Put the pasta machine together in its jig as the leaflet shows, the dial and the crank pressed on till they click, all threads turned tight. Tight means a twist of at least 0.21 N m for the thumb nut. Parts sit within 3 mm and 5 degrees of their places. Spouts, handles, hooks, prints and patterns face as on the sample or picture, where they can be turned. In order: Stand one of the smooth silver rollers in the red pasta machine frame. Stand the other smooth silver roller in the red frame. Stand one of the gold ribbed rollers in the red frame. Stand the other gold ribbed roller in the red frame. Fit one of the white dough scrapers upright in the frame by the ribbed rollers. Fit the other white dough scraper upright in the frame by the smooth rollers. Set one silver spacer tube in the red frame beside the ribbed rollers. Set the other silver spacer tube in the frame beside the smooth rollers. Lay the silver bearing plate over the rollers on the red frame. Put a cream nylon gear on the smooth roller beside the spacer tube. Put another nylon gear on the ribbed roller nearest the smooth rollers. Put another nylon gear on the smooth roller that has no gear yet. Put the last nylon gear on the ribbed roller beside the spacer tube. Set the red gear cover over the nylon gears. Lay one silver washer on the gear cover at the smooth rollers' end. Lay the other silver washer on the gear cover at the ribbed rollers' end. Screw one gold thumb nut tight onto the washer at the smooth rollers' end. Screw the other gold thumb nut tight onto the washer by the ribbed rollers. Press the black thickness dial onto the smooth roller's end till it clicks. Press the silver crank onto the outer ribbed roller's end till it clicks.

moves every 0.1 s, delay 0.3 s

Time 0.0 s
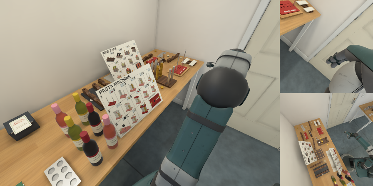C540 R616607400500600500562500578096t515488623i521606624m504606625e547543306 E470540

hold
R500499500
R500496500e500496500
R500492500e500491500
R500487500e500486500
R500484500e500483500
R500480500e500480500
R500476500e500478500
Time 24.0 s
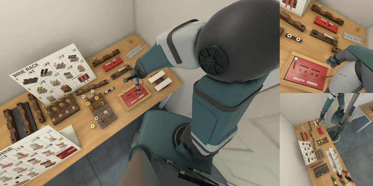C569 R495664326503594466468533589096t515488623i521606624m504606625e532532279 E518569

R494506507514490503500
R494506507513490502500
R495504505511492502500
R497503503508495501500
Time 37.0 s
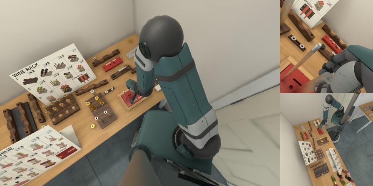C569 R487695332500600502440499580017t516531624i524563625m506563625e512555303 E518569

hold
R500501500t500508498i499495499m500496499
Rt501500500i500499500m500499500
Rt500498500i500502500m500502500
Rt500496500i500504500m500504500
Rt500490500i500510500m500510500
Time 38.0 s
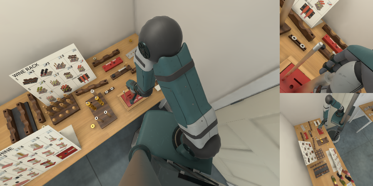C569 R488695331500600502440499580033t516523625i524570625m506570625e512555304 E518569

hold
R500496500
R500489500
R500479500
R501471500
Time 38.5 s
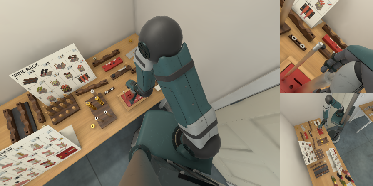C569 R488695331500600502440499580038t515520625i524573625m507573625e512555303 E518569

R501469500
R500473500
R500482500
R500492500
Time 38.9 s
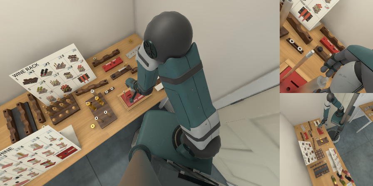C569 R488686332500600502440498580038t515520625i524573625m507573625e518546296 E518569

hold
hold
hold
R497488500500499500500t500497500i500503500m500503500
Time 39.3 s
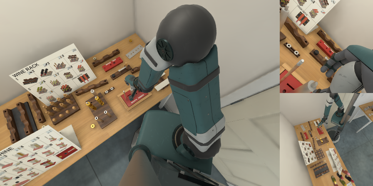C569 R488680331500600502440499580038t515520625i524573625m507573625e520542293 E518569

R493478500500498500500
R481476498500496500500
R468484498500493500500
R454492498500491500500
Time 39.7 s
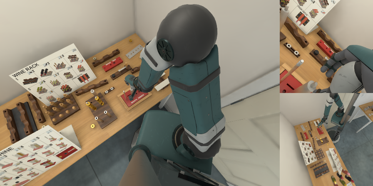C569 R487677331500600502439499579041t515519625i524575625m507575625e523539289 E518569

R445497498499490500500
R442499496499490500500
R441499495500490501500
R441500494500491501500
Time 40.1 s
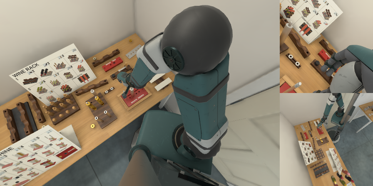C569 R473671331500600502431499573044t515517625i524576625m507576625e518539285 E518569

R441501494499492501500
R441500494499492500500
R443501494499493500500
R450506494500494501500
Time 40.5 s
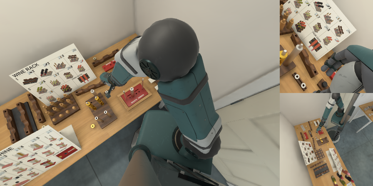C569 R449671330500600501422500563044t515517625i524576625m507576625e508544285 E518569

R460513495500495501500
R475519496
R488521498
R497514499
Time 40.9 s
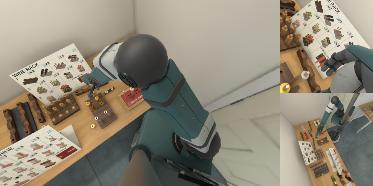C569 R427673328501600500416500555044t515517625i524576625m507576625e498552285 E518569

R500505499
hold
hold
hold
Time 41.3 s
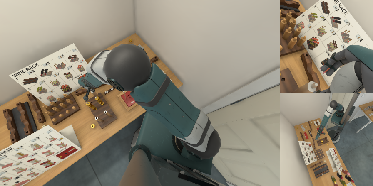C569 R422679328500600500415500553044t515517625i524576625m507576625e494557287 E518569

R500511501
R500521502
R500529502
R500530501
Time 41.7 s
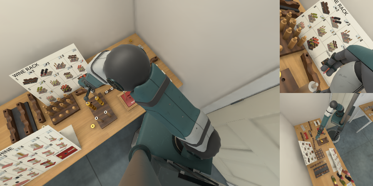C569 R422679328500600500415500553044t515517625i524576625m507576625e494558287 E518569

R500526500
R500519500
R500510500
hold
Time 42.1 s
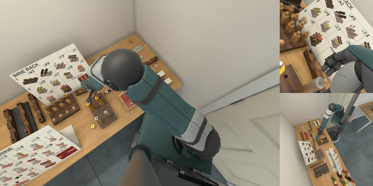C569 R422691328500600500415500553044t515517625i524576625m507576625e489566290 E518569

hold
hold
hold
Rt500507500i500495500m500495500
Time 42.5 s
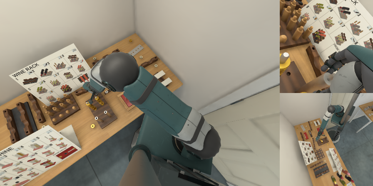C569 R422695328500600500415500553044t515517625i524576625m507576625e488568291 E518569

hold
Rt500507500i500495500m500495500
Rt500506500i500495500m500495500
Rt500505500i500495500m500495500
Rt500505500i500495500m500495500
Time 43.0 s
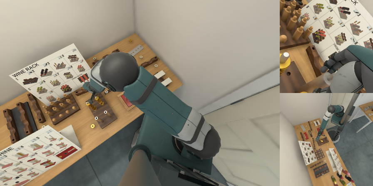C569 R422695328500600500415500553033t515524625i524571625m507571625e488568291 E518569

Rt500505500i500494500m500495500
Rt500505500i500494500m500495500
Rt500501500i500494500m500499500
Rt500506498i499498499m500498499
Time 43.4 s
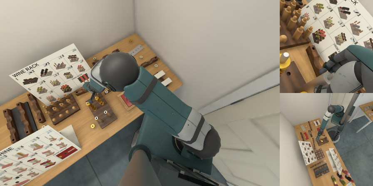C569 R422695328500600500415500553021t515529625i524565626m507566626e488568291 E518569

Rt501514496i499496498m499495498
Rt502515495m499494497
R500499500i499495498
R500495500t501513496i499493498
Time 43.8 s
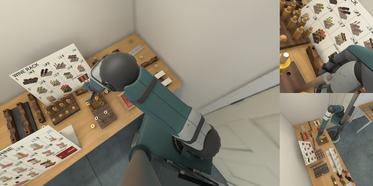C569 R422695328500600500415500553019t515530625i524563626m507564626e488568291 E518569

R500491500m500493498
R500485500
R501483500t501515496i498492498m500492497
R500487500t502517495i498491498m500491497
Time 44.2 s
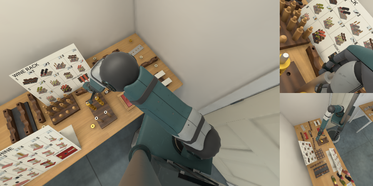C569 R422694328500600500415500553017t515531624i524563625m506564625e489567290 E518569

R500494500i498491497
hold
Rm500491496
hold
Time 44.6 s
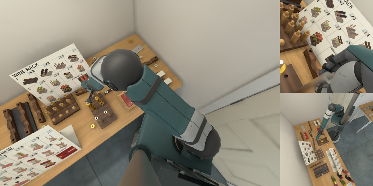C569 R422689328500600500415500553017t515531624i524563626m506564626e490564289 E518569

hold
R505492501500501500500
R511487503
R522489505500503500500
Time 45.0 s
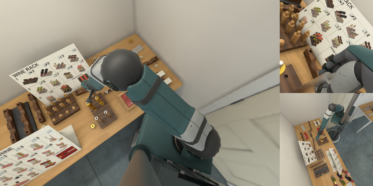C569 R422689328500600500415500553017t515531624i524563625m507564625e490564289 E518569

R532497508500505500500
R542502511500506500500
R549504513501507500500
R554504514501509500500
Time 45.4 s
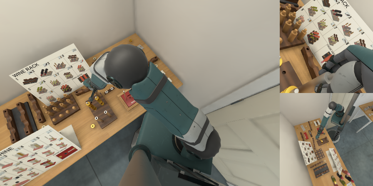C569 R430686330500600500418500557017t515531624i524563625m507564625e495559290 E518569

R555503514500510500500
R554503514500510500500
R554504512501510500500
R551504507501509500500
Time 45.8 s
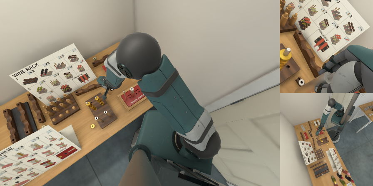C569 R451687335499600501425499566017t515531624i524563625m507564625e502555294 E518569

R546504500501507500500
R535504490500504499500
R526504483
R519503481
